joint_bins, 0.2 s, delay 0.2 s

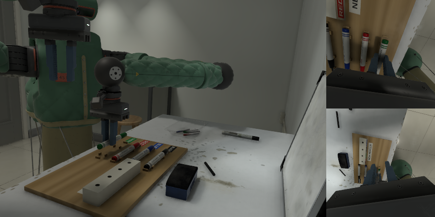R joints 105 36 -87 97 104 -101 91, 783 -112 263, -1 0 -100, -47 -88 1, 26. L joints 89 35 -87 118 89 -92 -149, 647 31 52, 1 0 -100, -78 -62 -1, 15. Torso joints 455. Base. Camera 1359 -171 320, -86 46 -22, 46 89 5

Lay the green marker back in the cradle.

128 128 128 128 128 128 128 61 128 128 128 128 128 128 128 1 128 128 128 128
